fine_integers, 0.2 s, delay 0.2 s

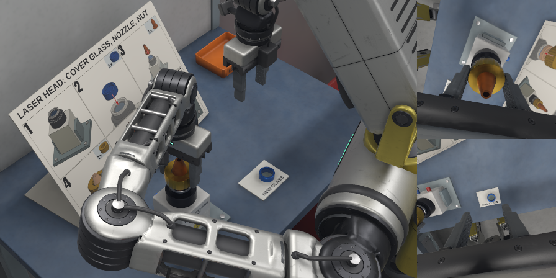R 343 -149 241, 0 0 -100, -26 -97 0, 53. L 392 47 162, 0 0 -100, 100 -6 0, 55. Base. Camera 2 673 1039, 32 -61 -73, -89 -46 0
34261,-14946,24103,31144,-4047,33,5274,39191,4676,16208,22843,21542,-18,5470,0,0,0

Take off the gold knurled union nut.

34756,-12945,24000,31144,-4046,36,5274,39157,5419,23254,22863,21532,2,4259,-5,-1,0
